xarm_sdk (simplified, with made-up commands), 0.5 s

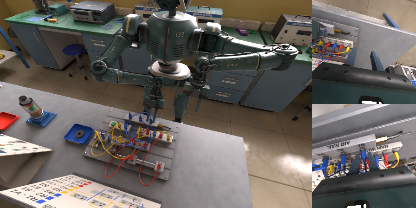R 418 -3 65, 66 0 -75, 0 100 0, 23. L 370 190 175, 32 0 -95, 0 100 0, 40. Base. Camera 860 141 710, -65 -17 -74, -27 96 1
right.set_servo_cartesian([417.8, -2.9, 65.2, 180.0, 41.0, 179.7])
right.set_gripper_position(181)
left.set_servo_cartesian([369.6, 189.8, 175.0, -179.8, 18.7, 180.0])
left.set_gripper_position(312)
base.move(0.0, 0.0, 0.0)

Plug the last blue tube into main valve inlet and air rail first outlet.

right.set_servo_cartesian([393.4, -3.1, 93.4, 179.8, 39.5, 179.7])
left.set_servo_cartesian([351.1, 191.1, 188.0, -179.7, 13.7, 180.1])
